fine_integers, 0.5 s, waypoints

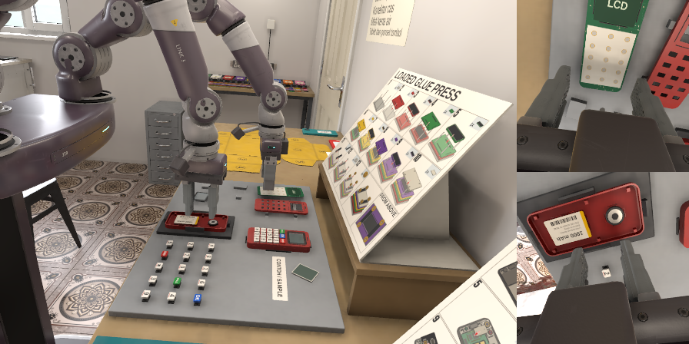R 389 -43 911, 0 0 -100, 100 -9 0, 39. L 531 176 895, 1 0 -100, 7 -100 0, 70. Base. Camera 502 -679 1274, 0 92 -39, 100 3 7
38912,-4320,91137,-23154,-21153,-17,3917,53056,17620,89454,31357,1056,180,7000,0,0,0

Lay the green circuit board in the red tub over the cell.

55587,-16646,92050,-26747,-16476,48,5417,53144,17596,89356,31366,1058,149,7000,-2,3,0
